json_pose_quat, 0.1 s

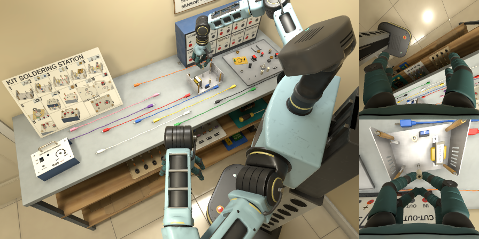R 506 -354 92, 0 0 -100, 61 79 0, 5, tips 19 -10 130, 19 11 131, -19 5 130, -19 -5 130. L 298 244 216, 0 0 -100, 94 35 1, 112, tips 19 66 131, 19 -66 131, -19 -66 131, -19 66 131. Base. Camera 138 479 963, 29 -46 -84, -88 -47 -5
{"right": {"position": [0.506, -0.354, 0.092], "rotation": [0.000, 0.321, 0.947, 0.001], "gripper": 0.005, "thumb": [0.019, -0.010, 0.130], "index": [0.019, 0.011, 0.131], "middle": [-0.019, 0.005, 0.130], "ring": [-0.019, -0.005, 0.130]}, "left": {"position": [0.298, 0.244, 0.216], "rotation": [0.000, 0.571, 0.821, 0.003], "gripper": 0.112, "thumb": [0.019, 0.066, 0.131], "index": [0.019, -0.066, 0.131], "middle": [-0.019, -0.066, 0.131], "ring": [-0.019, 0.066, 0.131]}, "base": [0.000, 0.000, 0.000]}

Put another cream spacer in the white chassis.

{"right": {"position": [0.505, -0.355, 0.086], "rotation": [0.006, 0.321, 0.947, 0.009], "gripper": 0.000, "thumb": [0.019, 0.001, 0.125], "index": [0.019, -0.009, 0.121], "middle": [-0.019, -0.010, 0.120], "ring": [-0.019, 0.011, 0.121]}}
